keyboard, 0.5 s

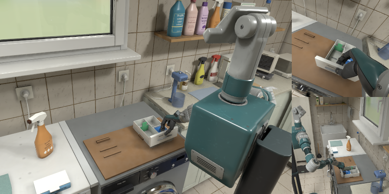R 176 785 1016, -30 94 -15, -54 -4 84, 10, tips 16 33 125, 24 59 126, 7 58 125, -10 42 58, -22 41 53. Camera 896, 4 49 87, 100 -9 0

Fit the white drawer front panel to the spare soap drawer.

> d3 f27 w1 k1 j2 x10
